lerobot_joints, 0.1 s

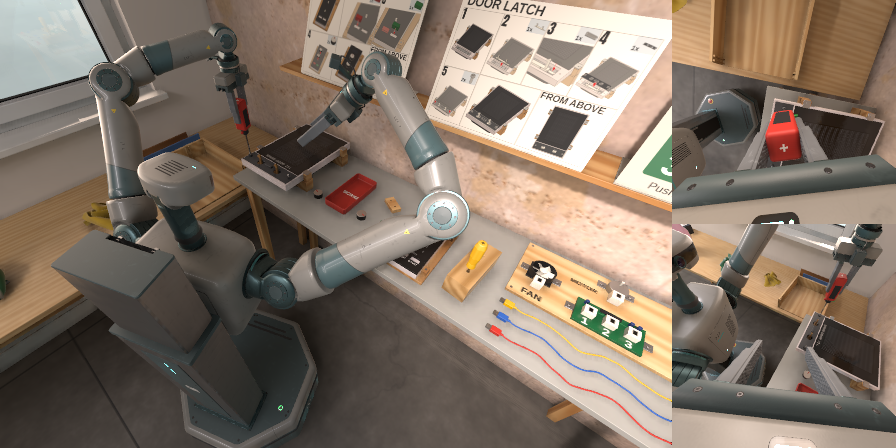R joints 151 55 -101 98 -21 85 -31, 393 -190 1213, 0 71 -71, 100 0 1, 80. L joints 147 20 -127 74 -39 97 -52, 585 171 1103, 1 1 -100, 100 -2 1, 42. Torso joints 446. Base. Camera -307 -513 1654, 65 23 -72, 33 -94 0
{"right_j1.pos": 151.4, "right_j2.pos": 54.9, "right_j3.pos": -101.3, "right_j4.pos": 97.7, "right_j5.pos": -20.9, "right_j6.pos": 84.6, "right_j7.pos": -31.4, "right_grip.pos": 62, "left_j1.pos": 146.9, "left_j2.pos": 20.1, "left_j3.pos": -127.2, "left_j4.pos": 73.7, "left_j5.pos": -38.5, "left_j6.pos": 96.9, "left_j7.pos": -52.5, "left_grip.pos": 33, "t1.pos": 445.9, "forward.pos": 0.0, "left.pos": 0.0, "turn_left.pos": 0.0}

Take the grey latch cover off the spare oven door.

{"right_j1.pos": 151.0, "right_j2.pos": 51.6, "right_j3.pos": -102.6, "right_j4.pos": 99.4, "right_j5.pos": -24.1, "right_j6.pos": 82.4, "right_j7.pos": -29.1, "right_grip.pos": 58, "left_j1.pos": 146.6, "left_j2.pos": 19.6, "left_j3.pos": -126.7, "left_j4.pos": 70.7, "left_j5.pos": -38.0, "left_j6.pos": 99.3, "left_j7.pos": -53.5, "left_grip.pos": 25, "t1.pos": 445.2, "forward.pos": 0.0, "left.pos": -0.1, "turn_left.pos": 0.0}
